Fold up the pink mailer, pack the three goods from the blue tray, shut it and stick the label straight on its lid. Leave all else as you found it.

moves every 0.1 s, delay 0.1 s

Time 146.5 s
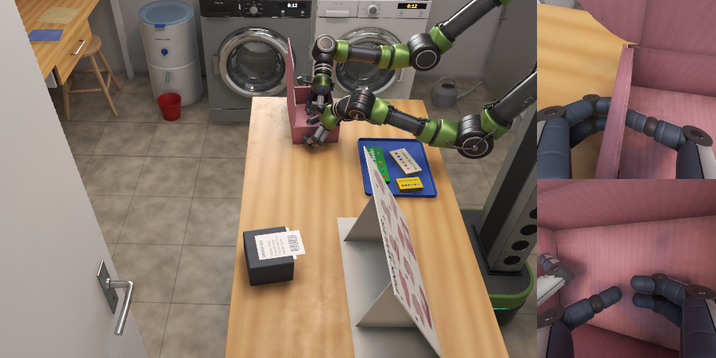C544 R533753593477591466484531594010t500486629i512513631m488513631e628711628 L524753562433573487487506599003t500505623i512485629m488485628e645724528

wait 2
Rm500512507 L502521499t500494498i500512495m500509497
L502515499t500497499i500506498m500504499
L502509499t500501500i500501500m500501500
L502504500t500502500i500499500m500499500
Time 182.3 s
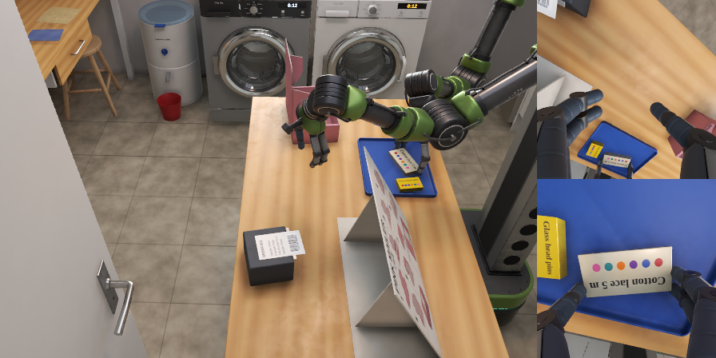C544 R605750534489599496469500595103t500441646i512561647m488561647e666728607 L521709495501600500454500589060t500539645i512463646m488462646e606689498

Rt500512501i500489501m500489501
Rt500511501i500492501m500490501
Rt500509501i500493501m500492501
Rt500508501i500494501m500493501
Rt500507501i500494501
Rt500506501i500495501
Rm500494501
R501497501t500506501i500496501
R501485501
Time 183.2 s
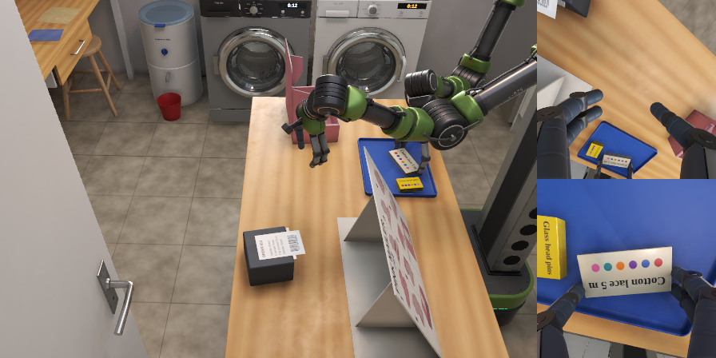C544 R605750534489599496469500595105t500439645i512562647m488561647e666728607 L521709495501600500454500589060t500539645i512463646m488462646e606689498

R499470502i500495501
R491454507500501500500
R480446514500502500500
R463453521500503500500
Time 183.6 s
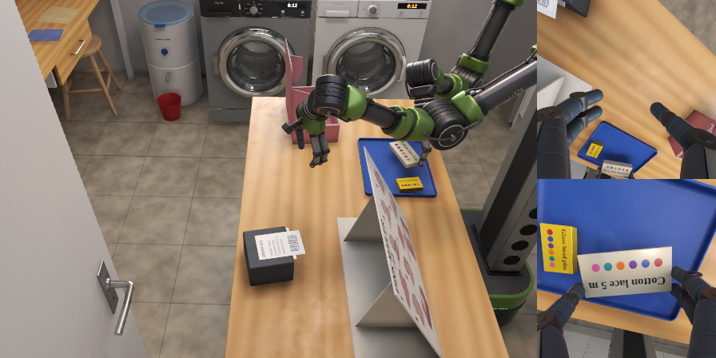C544 R602737536488599496470500596105t500439645i512562647m488561647e660725603 L521709495500600500454500589060t500539645i512463646m488462646e606689498

R449468526501504500500
R439484530501505500500
R435493533501506500500
R435498537501506501500
